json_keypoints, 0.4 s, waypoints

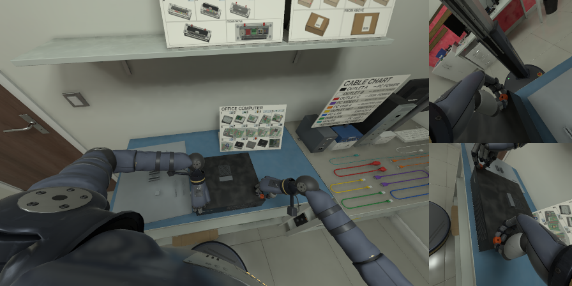R 439 -92 110, 0 -1 -100, 16 99 -1, 10, tips 13 35 123, 23 61 125, 6 58 123, -9 40 58, -21 40 53. L 288 173 109, 0 -1 -100, 87 50 0, 9, tips 16 -34 124, 24 -60 125, 6 -58 124, -10 -40 58, -21 -41 53. Base. Camera 123 27 787, 60 24 -76, 37 -93 0
{"right": {"points": [439.4, -91.4, 230.2, 436.7, -107.3, 110.3, 441.3, -77.7, 110.0], "thumb": [13.4, 34.5, 123.0], "index": [23.4, 60.6, 124.6], "middle": [5.6, 58.3, 123.1], "ring": [-9.5, 40.0, 58.4], "little": [-21.2, 39.6, 53.0]}, "left": {"points": [287.8, 173.5, 229.4, 300.8, 179.9, 109.4, 275.3, 165.3, 109.5], "thumb": [15.7, -34.3, 123.6], "index": [24.1, -59.5, 125.2], "middle": [5.5, -57.9, 124.2], "ring": [-9.6, -40.3, 58.1], "little": [-21.5, -40.6, 52.8]}, "base": [0.0, 0.0, 0.000]}

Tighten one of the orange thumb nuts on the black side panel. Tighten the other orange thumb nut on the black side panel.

{"right": {"points": [438.1, -89.6, 230.1, 429.8, -94.8, 110.1, 447.1, -84.9, 110.1], "thumb": [17.9, 55.7, 114.5], "index": [21.8, 50.7, 120.8], "middle": [5.3, 51.8, 119.8], "ring": [-9.5, 40.8, 57.0], "little": [-21.3, 41.2, 51.4]}, "left": {"points": [287.9, 172.9, 229.9, 297.6, 169.6, 109.9, 279.0, 177.0, 109.9], "thumb": [15.5, -43.1, 120.6], "index": [22.6, -53.5, 123.5], "middle": [5.9, -55.2, 123.5], "ring": [-9.6, -41.1, 57.3], "little": [-21.7, -42.3, 50.7]}, "base": [0.0, 0.1, 0.000]}
